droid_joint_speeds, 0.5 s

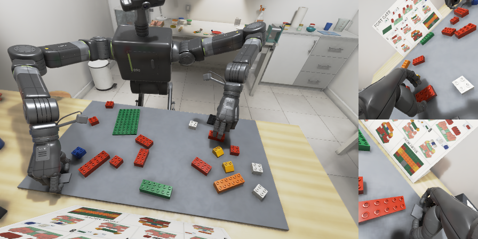R joints 113 32 -104 73 80 -53 37, 704 -164 12, -1 0 -100, 98 19 -1, 26, tips 16 18 107, 16 75 108, 6 44 74, -10 40 66, -21 39 59. L joints -7 113 19 114 96 -43 20, 504 348 58, 0 1 -100, -96 28 0, 44, tips 15 -18 124, 23 -76 125, 6 -77 126, -10 -40 66, -21 -39 60. Torso joints 144. Base. Camera 965 172 525, -74 3 -68, -1 100 5

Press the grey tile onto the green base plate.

[-0.03, -0.01, 0.00, -0.01, -0.03, 0.03, 0.01, 0.73, 0.000, 0.000, 0.000, 0.001, 0.000, 0.002, 0.000, 0.000, 0.000, 0.000, 0.000, 0.000, 0.000, 0.000, 0.000, -0.01, 0.01, 0.01, -0.01, 0.01, 0.00, 0.00, 0.54, 0.000, 0.000, 0.000, 0.000, 0.000, 0.000, 0.000, 0.000, 0.000, 0.000, 0.000, 0.000, 0.000, 0.000, 0.000, -0.001, 0.000, 0.000, 0.000]
